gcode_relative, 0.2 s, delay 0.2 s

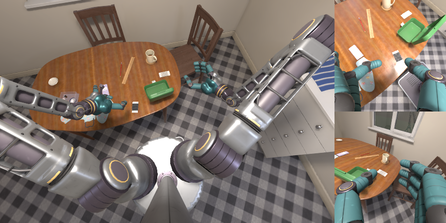R 604 -349 280, 87 42 -25, 47 -86 19, 77, tips 0 -61 232, 37 45 234, 0 45 234, -37 45 234. L 547 224 234, 48 -38 -79, -61 -79 1, 78, tips 0 66 232, 37 -164 207, 0 -40 221, -37 -164 207. Camera 30 -15 1155, 35 -9 -93, -24 -97 0

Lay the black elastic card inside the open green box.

T1 G91 G1 X0.1 Y-0.4 Z-0.2 A0.0 B0.0 C0.0 S60.9
T1 M100 (thumb) 0.0 -0.1 -0.9
T1 M100 (index) 0.0 -2.2 -0.1
T1 M100 (middle) 0.0 -2.2 -0.1
T1 M100 (ring) 0.0 -3.2 -0.1
T2 G91 G1 X1.1 Y-10.5 Z-21.0 A1.4 B3.1 C2.2 S56.9
T2 M100 (thumb) 0.0 -7.2 -10.0
